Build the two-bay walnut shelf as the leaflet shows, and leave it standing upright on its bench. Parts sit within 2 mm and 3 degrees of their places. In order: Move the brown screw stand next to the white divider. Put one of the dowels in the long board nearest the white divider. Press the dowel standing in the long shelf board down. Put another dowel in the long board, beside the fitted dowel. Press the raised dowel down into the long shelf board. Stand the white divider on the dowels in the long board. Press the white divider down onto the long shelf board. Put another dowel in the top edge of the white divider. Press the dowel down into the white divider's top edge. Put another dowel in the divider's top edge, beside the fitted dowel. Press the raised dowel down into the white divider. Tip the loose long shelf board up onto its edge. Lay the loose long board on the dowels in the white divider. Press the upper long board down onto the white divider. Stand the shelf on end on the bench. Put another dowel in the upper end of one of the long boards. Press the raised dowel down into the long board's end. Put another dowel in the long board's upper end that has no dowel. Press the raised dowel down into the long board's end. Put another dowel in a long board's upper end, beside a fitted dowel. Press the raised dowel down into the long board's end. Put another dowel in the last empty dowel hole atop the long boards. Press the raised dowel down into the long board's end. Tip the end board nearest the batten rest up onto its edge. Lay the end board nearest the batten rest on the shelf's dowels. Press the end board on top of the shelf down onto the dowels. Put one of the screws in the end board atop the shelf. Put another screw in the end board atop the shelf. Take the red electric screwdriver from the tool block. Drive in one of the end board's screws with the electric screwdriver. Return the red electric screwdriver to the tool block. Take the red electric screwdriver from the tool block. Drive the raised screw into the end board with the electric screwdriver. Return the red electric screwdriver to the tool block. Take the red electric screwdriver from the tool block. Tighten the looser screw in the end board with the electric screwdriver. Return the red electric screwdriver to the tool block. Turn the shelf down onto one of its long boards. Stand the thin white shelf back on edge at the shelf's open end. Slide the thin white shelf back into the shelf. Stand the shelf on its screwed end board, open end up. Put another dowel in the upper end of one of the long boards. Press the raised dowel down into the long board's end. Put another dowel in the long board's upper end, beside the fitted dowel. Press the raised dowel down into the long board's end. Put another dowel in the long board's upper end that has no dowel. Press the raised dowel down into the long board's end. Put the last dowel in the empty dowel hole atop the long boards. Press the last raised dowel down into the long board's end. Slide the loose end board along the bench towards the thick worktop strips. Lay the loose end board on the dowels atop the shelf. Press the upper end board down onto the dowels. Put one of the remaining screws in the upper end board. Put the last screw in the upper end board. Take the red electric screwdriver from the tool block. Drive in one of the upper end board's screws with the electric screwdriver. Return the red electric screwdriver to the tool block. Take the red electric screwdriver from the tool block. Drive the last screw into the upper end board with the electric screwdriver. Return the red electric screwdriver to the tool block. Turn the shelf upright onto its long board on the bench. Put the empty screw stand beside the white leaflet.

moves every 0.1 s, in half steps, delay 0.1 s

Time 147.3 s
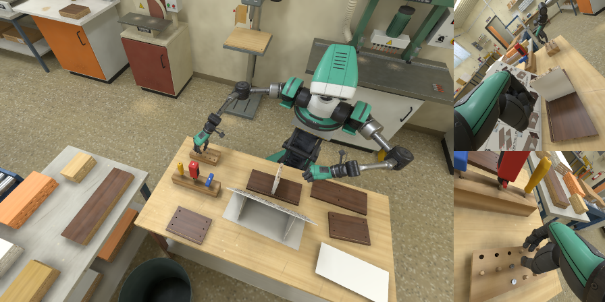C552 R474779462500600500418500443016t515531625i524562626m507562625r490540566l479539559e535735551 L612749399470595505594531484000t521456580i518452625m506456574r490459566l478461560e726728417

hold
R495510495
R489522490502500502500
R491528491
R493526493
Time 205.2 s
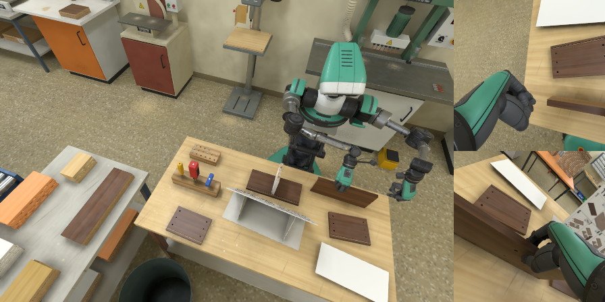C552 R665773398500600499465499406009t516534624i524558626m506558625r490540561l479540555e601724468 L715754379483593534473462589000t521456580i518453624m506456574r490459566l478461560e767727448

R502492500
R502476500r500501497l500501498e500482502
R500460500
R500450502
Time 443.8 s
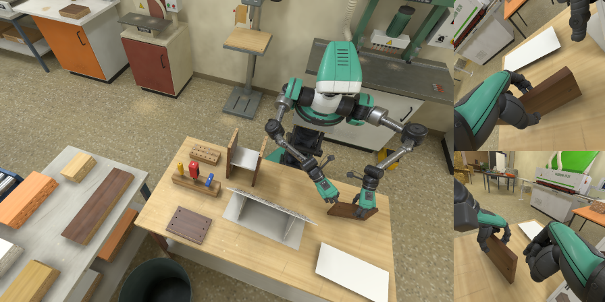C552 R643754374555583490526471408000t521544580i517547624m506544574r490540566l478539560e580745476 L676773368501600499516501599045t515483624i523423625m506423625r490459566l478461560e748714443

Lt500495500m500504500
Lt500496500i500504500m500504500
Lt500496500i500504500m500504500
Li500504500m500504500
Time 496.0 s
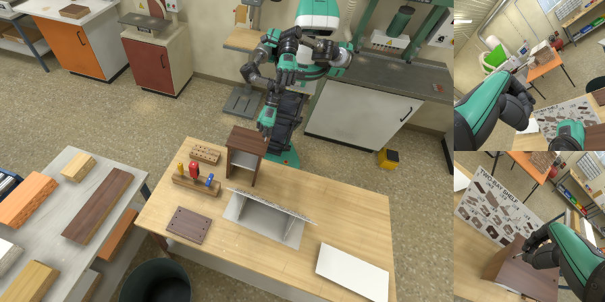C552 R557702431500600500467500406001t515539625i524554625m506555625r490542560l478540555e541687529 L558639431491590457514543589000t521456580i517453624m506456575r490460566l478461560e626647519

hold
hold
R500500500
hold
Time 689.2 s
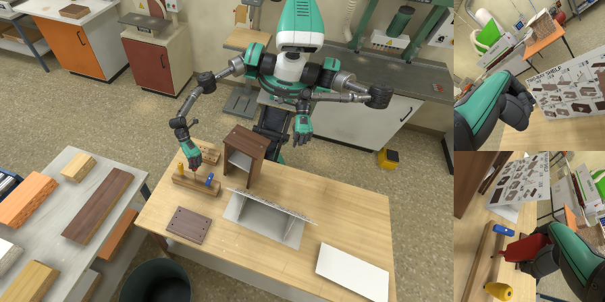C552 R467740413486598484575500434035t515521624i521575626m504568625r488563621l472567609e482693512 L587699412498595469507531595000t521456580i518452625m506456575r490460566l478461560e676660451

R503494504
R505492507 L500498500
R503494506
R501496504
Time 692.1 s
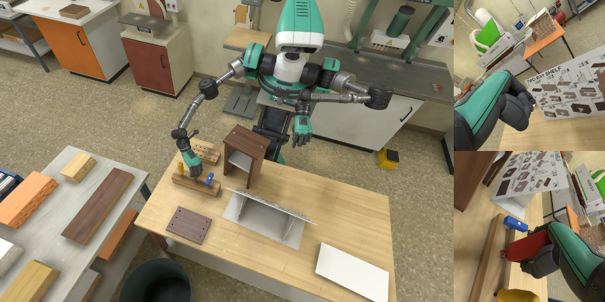C552 R467759413488598482575497434035t514523624i522575626m504571626r488563621l472567609e484701511 L586700411498595470507530595000t521456580i518452625m506456575r490460566l478461560e675660451

Rt500503500i500496500m500499500
Rt500499500i500501500m500501500l500501500
R500498502t501499500r500502500l500502500
Rt501498500i500501500m500502500r500503500l500503500
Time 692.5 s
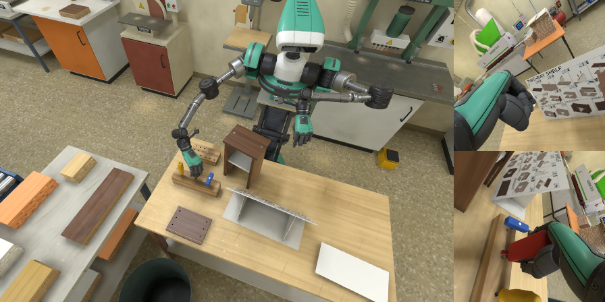C552 R468759413488598482575497434038t513522624i522577626m504573626r488563621l472567609e484702512 L587699412498595469507531595000t521456580i518452625m506456575r490460566l478461560e675660451

Rt501498500i500502500m500502500r500503500l500503500
Rt501494500i500504500m500506500r500507500l500507500
Rt501489500i500509499m500510499r500514500l500517500
Rt501488500m500511499r500515501l501516500
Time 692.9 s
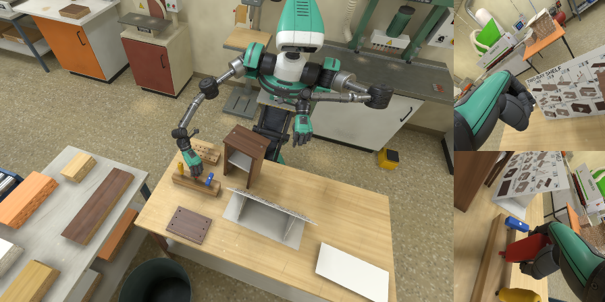C552 R468759414488598483575498434046t514518624i522581626m504577626r488570621l472573610e484701511 L587699412498595469507531595000t521456580i518452625m506456575r490460566l478461560e675660451

Rr500515500
Ri499501500
Rl500502500
Rr500501500
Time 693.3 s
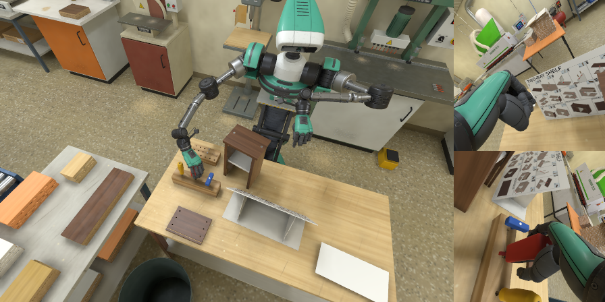C552 R468759414488598483575498434064t515507624i521587626m503586625r487586622l473587609e484701511 L587699412498595469507531595000t521456580i518452625m506456575r490460566l478461560e675660451

hold
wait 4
R502496502
R503478504
R505456509e481480520
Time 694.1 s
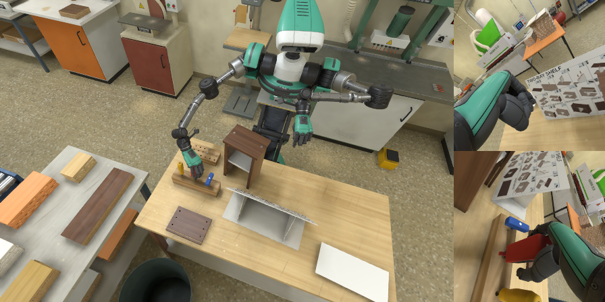C552 R468758414488598483575498434065t515507624i521587626m503587625r487587622l473589609e484701512 L587699412498595469507531595000t521456580i518452625m506456575r490460566l478461560e675660451

R505438511e476472525
R508430513
R510430513
R510426513
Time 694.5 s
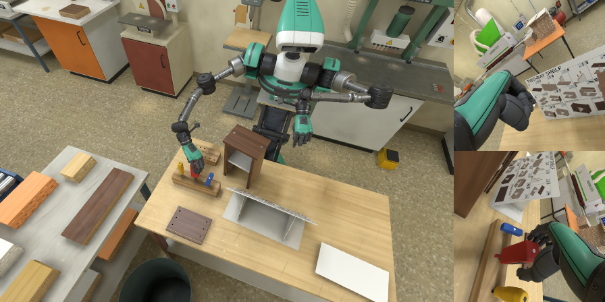C552 R469745416487598483575498434065t515507624i521587626m504587625r487587622l473589609e479695518 L587699412498595469507531595000t521456580i518452625m506456575r490460566l478461560e675660451

R517424512494500501500
R525420511487500504500
R535416509479500507500
R541412508473500508500e477476549
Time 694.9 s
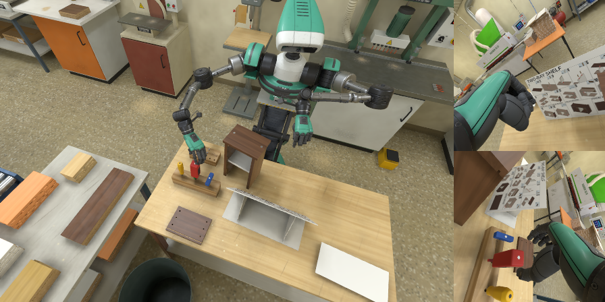C552 R473729418485596477575496434065t515507624i521587626m504587625r487587622l473589609e474691526 L587699412498595469507531595000t521456580i518452625m506456575r490460566l478461560e676660451

R545414508471498508500
R543418508473498508500
R536434505477500507500
R526452503483500504500
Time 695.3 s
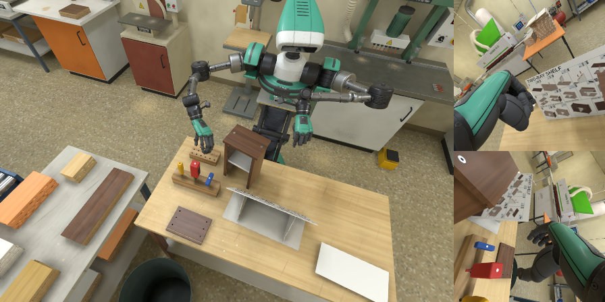C552 R482711419479588457576488436065t515507624i521587626m504587625r487587622l473589609e471688535 L587699412498595469507531595000t521456580i518452625m506456575r490460566l478461560e676660451

R514474502492500503500
hold
hold
hold
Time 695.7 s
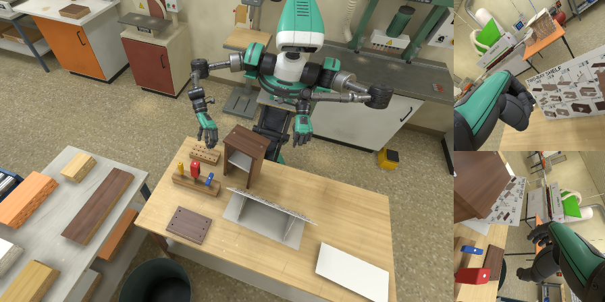C552 R485706419477585453576486437065t515507624i521587626m504587625r487587622l473589609e471687536 L587699412498595469507531595000t521456580i518452625m506456575r490460566l478461560e676660451

hold
R500500500
hold
R500502500
hold
R500500500
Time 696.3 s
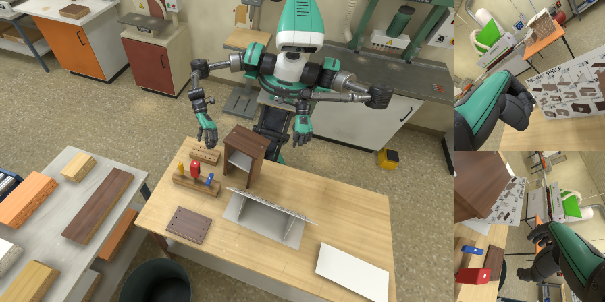C552 R485706419477585453576486437065t515507624i521587626m504587625r487587622l473589609e471687536 L587699412498595469507531595000t521456580i518452625m506456575r490460566l478461560e675660451

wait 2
B499503500
B496508500
B493513500
B490518500
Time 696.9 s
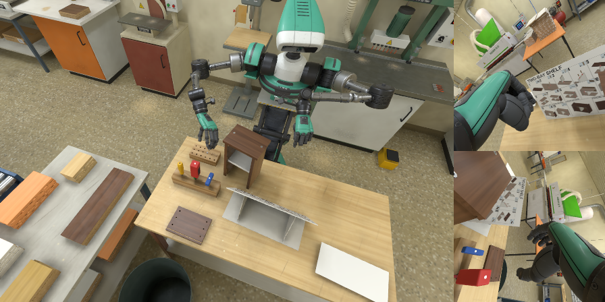C552 R487707419477585453576486437065t515507624i521587626m504587625r487587622l473589609e474687536 L589700412498595469508531595000t521456580i518452625m506456575r490460566l478461560e679660452

B487523500
B484528500
B482533500
B480537500
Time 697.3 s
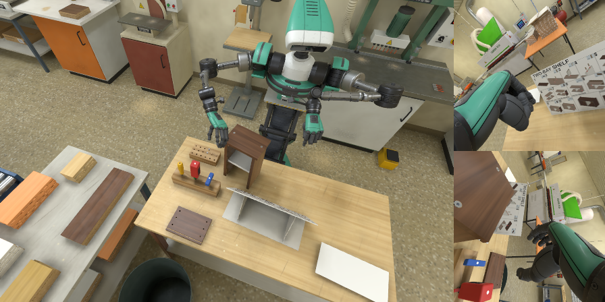C552 R500706422477585453576486437065t515507624i521587626m504587625r487587622l473589609e487687538 L603699415498595469507531595000t521456580i518452625m506456575r490460566l478461560e692660454

B479540500
B477543500
B475545500
B474547500
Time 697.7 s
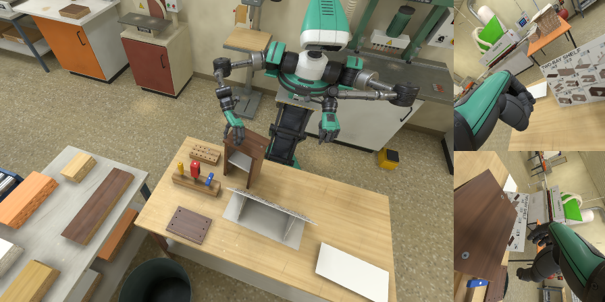C552 R521706424477585453576486437065t515507624i521587626m504587625r487587622l473589609e508687542 L623700417498595469507531595000t521456580i518452625m506456575r490460566l478461560e712660457

B474548500
B474549500
B474548500
B475547500
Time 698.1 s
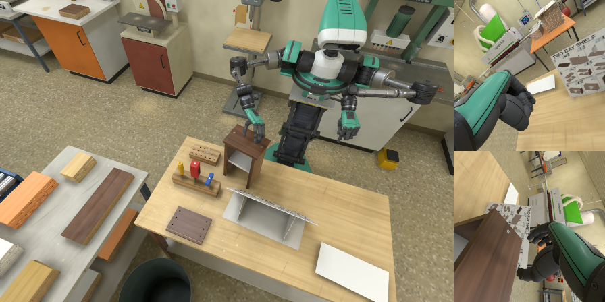C552 R544706428477585453576486437065t515507624i521587626m504587625r487587622l473589609e531687545 L646699421498595469507531595000t521456580i518452625m506456575r490460566l478461560e735660461

B475545500
B476543500
B478541500
B480538500
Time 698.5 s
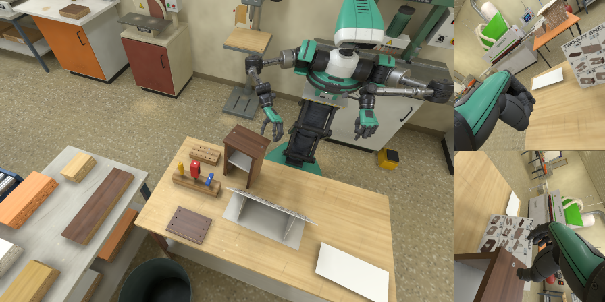C552 R565706432477585453576486437065t515507624i521587626m504587625r487587622l473589609e551687549 L667699425498595469507531595000t521456580i518452625m506456575r490460566l478461560e756660464

B482533500
B484528500
B487524500
B490519500
